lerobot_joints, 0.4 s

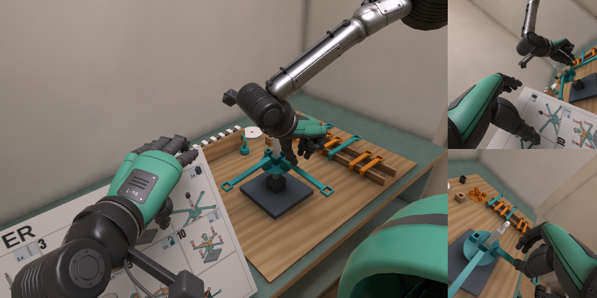R joints 125 1 -119 93 109 -107 164, 420 -40 171, -1 -14 -99, 7 -99 14, 17, tips 14 31 124, 24 63 126, 6 63 125, -10 41 63, -22 40 56. L joints -5 39 37 134 101 -67 -46, 405 251 266, 54 -39 -74, -34 70 -62, 96, tips 15 12 123, 21 -106 124, 4 -106 125, -13 -107 122, -28 -104 102. Torso joints 255. Base. Camera 75 360 565, 70 -43 -57, -57 -82 -9
{"right_j1.pos": 125.1, "right_j2.pos": 0.9, "right_j3.pos": -118.9, "right_j4.pos": 92.7, "right_j5.pos": 108.9, "right_j6.pos": -107.2, "right_j7.pos": 163.6, "right_grip.pos": 18, "right_thumb_x.pos": 14.5, "right_thumb_y.pos": 31.2, "right_thumb_z.pos": 124.3, "right_index_x.pos": 23.9, "right_index_y.pos": 63.2, "right_index_z.pos": 125.5, "right_middle_x.pos": 6.2, "right_middle_y.pos": 63.3, "right_middle_z.pos": 125.5, "right_ring_x.pos": -10.0, "right_ring_y.pos": 41.0, "right_ring_z.pos": 62.5, "right_little_x.pos": -21.9, "right_little_y.pos": 39.7, "right_little_z.pos": 55.9, "left_j1.pos": -5.1, "left_j2.pos": 39.5, "left_j3.pos": 37.1, "left_j4.pos": 133.8, "left_j5.pos": 101.4, "left_j6.pos": -66.8, "left_j7.pos": -46.2, "left_grip.pos": 100, "left_thumb_x.pos": 15.1, "left_thumb_y.pos": 12.0, "left_thumb_z.pos": 123.1, "left_index_x.pos": 21.1, "left_index_y.pos": -105.7, "left_index_z.pos": 124.2, "left_middle_x.pos": 4.0, "left_middle_y.pos": -106.2, "left_middle_z.pos": 125.3, "left_ring_x.pos": -12.5, "left_ring_y.pos": -106.9, "left_ring_z.pos": 121.5, "left_little_x.pos": -28.1, "left_little_y.pos": -104.4, "left_little_z.pos": 102.2, "t1.pos": 254.7, "forward.pos": 0.0, "left.pos": 0.0, "turn_left.pos": 0.0}

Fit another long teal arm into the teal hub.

{"right_j1.pos": 132.0, "right_j2.pos": 18.7, "right_j3.pos": -125.8, "right_j4.pos": 116.3, "right_j5.pos": 87.0, "right_j6.pos": -93.2, "right_j7.pos": 144.5, "right_grip.pos": 18, "right_thumb_x.pos": 14.6, "right_thumb_y.pos": 31.0, "right_thumb_z.pos": 124.4, "right_index_x.pos": 23.1, "right_index_y.pos": 63.7, "right_index_z.pos": 125.6, "right_middle_x.pos": 6.1, "right_middle_y.pos": 63.5, "right_middle_z.pos": 125.5, "right_ring_x.pos": -9.9, "right_ring_y.pos": 40.9, "right_ring_z.pos": 65.5, "right_little_x.pos": -21.8, "right_little_y.pos": 39.7, "right_little_z.pos": 58.4, "left_j1.pos": -5.1, "left_j2.pos": 39.5, "left_j3.pos": 37.1, "left_j4.pos": 133.9, "left_j5.pos": 101.4, "left_j6.pos": -66.8, "left_j7.pos": -46.1, "left_grip.pos": 100, "left_thumb_x.pos": 15.1, "left_thumb_y.pos": 12.0, "left_thumb_z.pos": 123.1, "left_index_x.pos": 21.1, "left_index_y.pos": -105.7, "left_index_z.pos": 124.2, "left_middle_x.pos": 4.0, "left_middle_y.pos": -106.2, "left_middle_z.pos": 125.3, "left_ring_x.pos": -12.5, "left_ring_y.pos": -106.9, "left_ring_z.pos": 121.5, "left_little_x.pos": -28.1, "left_little_y.pos": -104.4, "left_little_z.pos": 102.2, "t1.pos": 254.2, "forward.pos": -0.1, "left.pos": 0.1, "turn_left.pos": 0.0}
